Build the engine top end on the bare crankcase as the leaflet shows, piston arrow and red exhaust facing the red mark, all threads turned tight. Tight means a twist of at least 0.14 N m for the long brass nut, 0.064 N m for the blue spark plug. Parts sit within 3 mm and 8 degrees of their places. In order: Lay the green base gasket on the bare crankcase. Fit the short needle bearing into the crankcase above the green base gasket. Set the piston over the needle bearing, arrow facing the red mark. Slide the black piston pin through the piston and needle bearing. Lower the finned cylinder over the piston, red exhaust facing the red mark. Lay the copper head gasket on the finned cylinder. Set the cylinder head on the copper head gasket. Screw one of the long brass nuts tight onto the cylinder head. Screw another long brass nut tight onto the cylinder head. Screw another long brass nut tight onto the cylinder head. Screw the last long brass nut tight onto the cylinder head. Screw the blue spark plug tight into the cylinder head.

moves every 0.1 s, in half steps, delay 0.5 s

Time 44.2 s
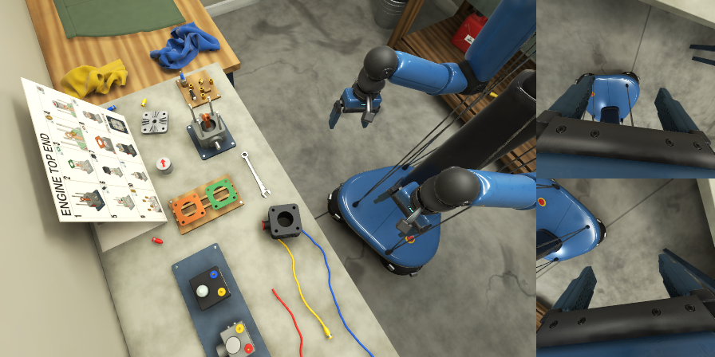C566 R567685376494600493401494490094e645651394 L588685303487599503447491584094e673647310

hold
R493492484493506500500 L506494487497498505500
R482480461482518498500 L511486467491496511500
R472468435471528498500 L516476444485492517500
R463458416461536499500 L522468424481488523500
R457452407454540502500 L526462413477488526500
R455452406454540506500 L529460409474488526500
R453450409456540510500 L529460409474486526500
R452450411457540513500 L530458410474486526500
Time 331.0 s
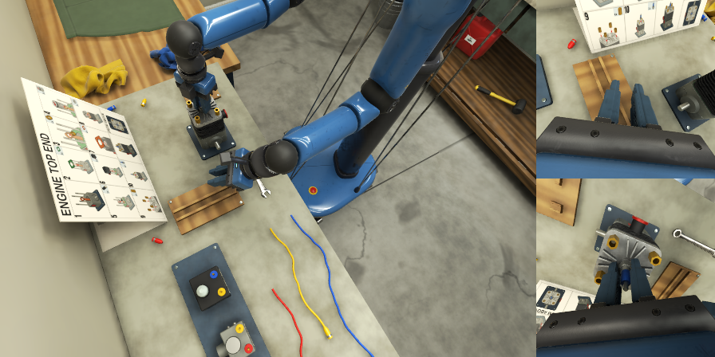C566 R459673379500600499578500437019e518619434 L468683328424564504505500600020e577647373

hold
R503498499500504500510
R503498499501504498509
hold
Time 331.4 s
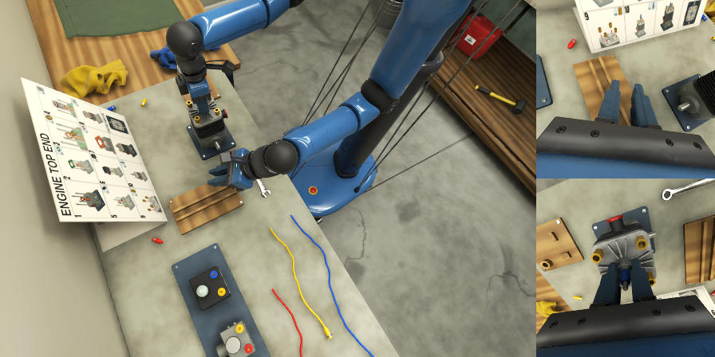C566 R459673379499600500533500406020e518619434 L468683328424564504505500600020e577647373

hold
hold
R499502502
hold
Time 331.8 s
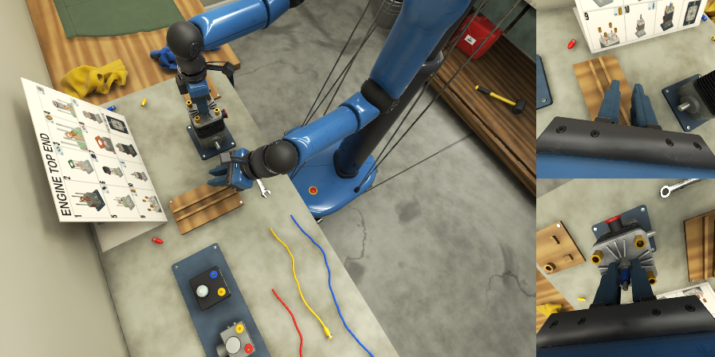C566 R459673379500600500531500405030e518618434 L468683328424564504505500600020e577647373

hold
hold
hold
hold
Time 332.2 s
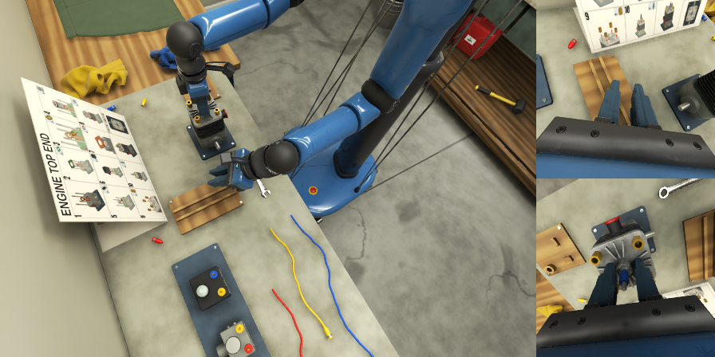C566 R459673379500600501531501405029e517618434 L468683328424564504505500600020e577647373

R500472500499498502517
R502448501
R511442509493502507500
R519448519484502514500
R530468528477502521500
R537486535472504530500
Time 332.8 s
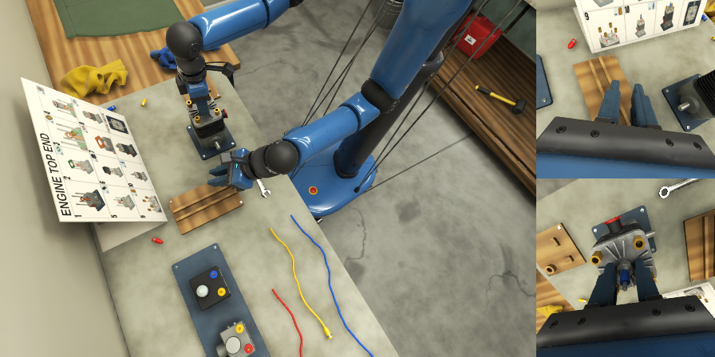C566 R459673379500600500531501405029e518618434 L468683328424564504505500600020e577647373

R542494538467504534500
R541494540464504534500
R541494540464504534500
R542492538465504533500
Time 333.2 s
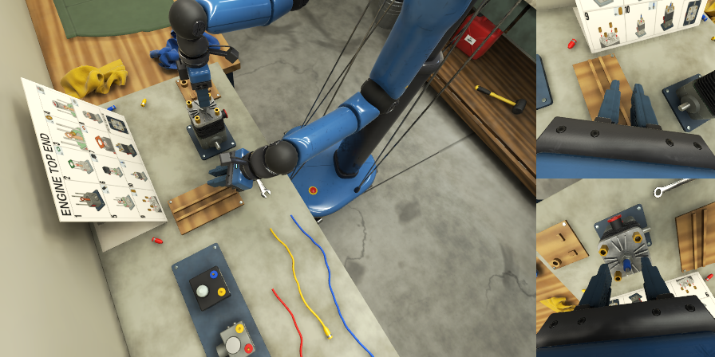C566 R462661382492599492530495405046e525627441 L468683328424564504505500600020e577647373

R539490536466504531500
R534490533470504529500
R521494520482504517500
hold
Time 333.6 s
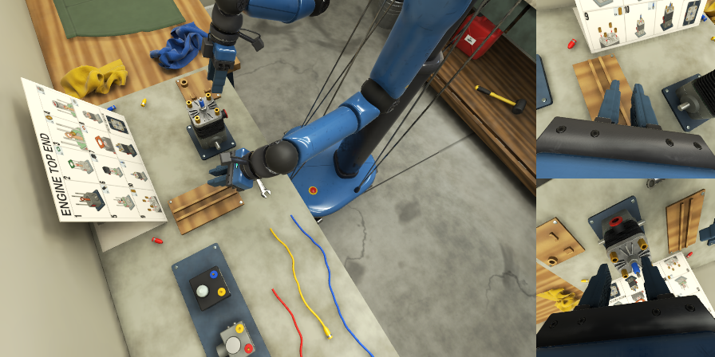C566 R471659390467589468531478407046e546643460 L468683328424564504505500600020e577647373

R500500500499500502500
R498502499
hold
hold
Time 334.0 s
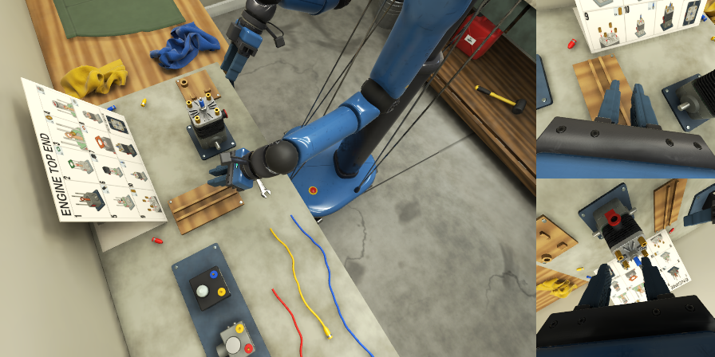C566 R479657398449571451534465413046e563647477 L468683328424564504505500600020e577647373

hold
hold
R502500501
hold
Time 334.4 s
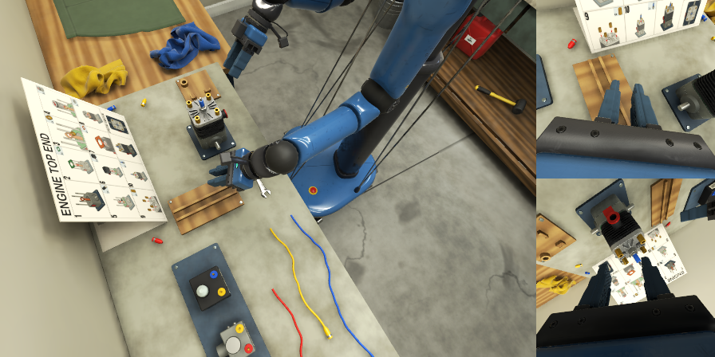C566 R479657398448569450535464413046e564647477 L468683328424564504505500600020e577647373

hold
hold
hold
hold
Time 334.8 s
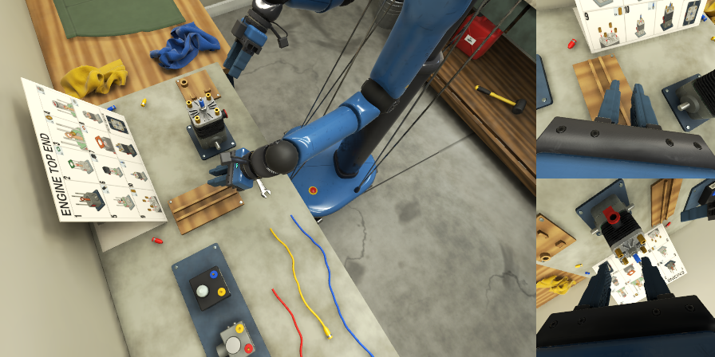C566 R479657398447569450535464413046e564647477 L468683328424564504505500600020e577647373

hold
hold
hold
hold
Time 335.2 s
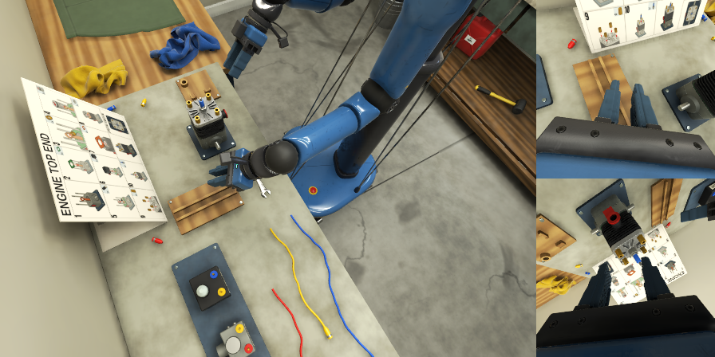C566 R479657398448569450535464413046e564647477 L468683328424564504505500600020e577647373

hold
hold
hold
hold
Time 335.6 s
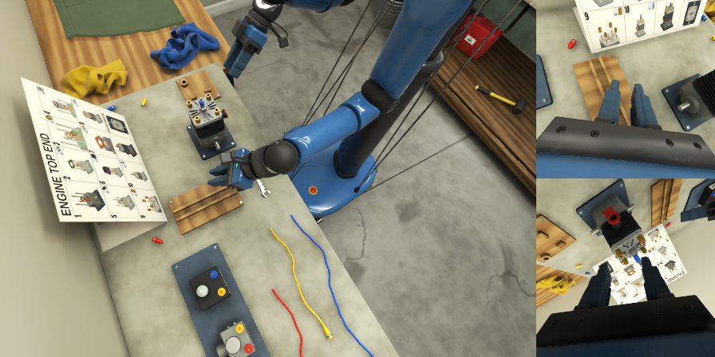C566 R479657398448569450535464413046e564647477 L468683328424564504505500600020e577647373

hold
hold
hold
hold
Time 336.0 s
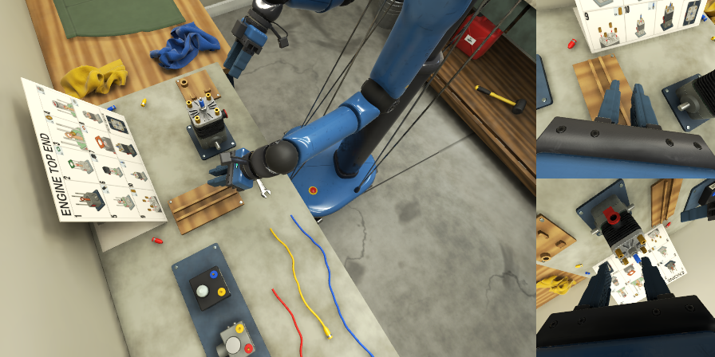C566 R479657398448569450535464413046e564647477 L468683328424564504505500600020e577647373

done
